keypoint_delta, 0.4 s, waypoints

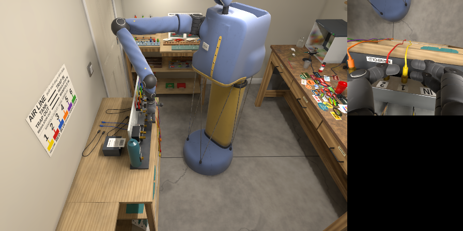R -163 1140 1176, -3 99 10, 5 10 -99, 24, tips 0 -24 159, 15 23 160, -15 23 160. Base. Camera 2076, 0 69 73, 100 0 0

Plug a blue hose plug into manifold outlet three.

R524396501498500493497499502t500500500i500500500m500500500 B500500500
